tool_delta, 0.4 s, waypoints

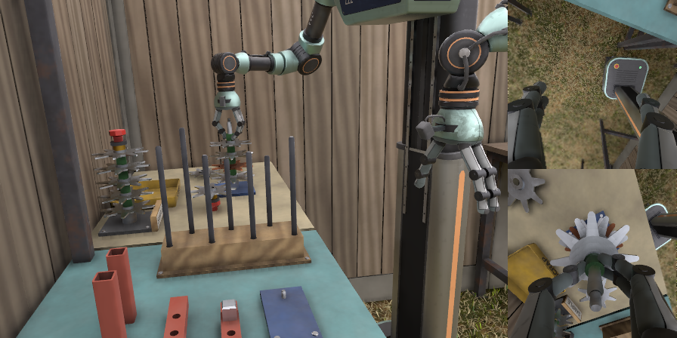R -95 225 1326, 0 100 1, 95 0 -31, 16, tips 0 -16 144, 12 16 145, -12 18 146. L 337 234 667, 0 100 0, -36 0 93, 126, tips 0 75 145, 12 -74 147, -12 -74 147. Base. Camera 422, -1 25 97, 100 5 0

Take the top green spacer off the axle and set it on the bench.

R499502417500500500485t500517493i500486495m500485494 L500500500 B500500500
